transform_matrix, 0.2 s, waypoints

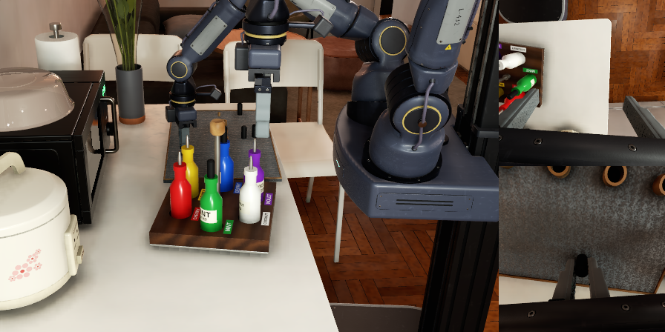R 558 -202 783, 0 0 -100, -34 94 0, 15. L 349 383 1109, 0 0 -100, 0 100 0, 110. Base. Camera 348 1308 1474, 2 -90 -44, -100 -3 2
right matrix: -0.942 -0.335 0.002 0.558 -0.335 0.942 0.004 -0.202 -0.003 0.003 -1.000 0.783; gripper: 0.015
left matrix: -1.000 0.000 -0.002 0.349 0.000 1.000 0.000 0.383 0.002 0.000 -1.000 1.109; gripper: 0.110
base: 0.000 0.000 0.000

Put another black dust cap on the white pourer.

right matrix: -0.942 -0.335 0.002 0.551 -0.335 0.942 0.004 -0.190 -0.003 0.003 -1.000 0.815; gripper: 0.010
left matrix: -1.000 0.000 -0.001 0.349 0.000 1.000 0.000 0.383 0.001 0.000 -1.000 1.110
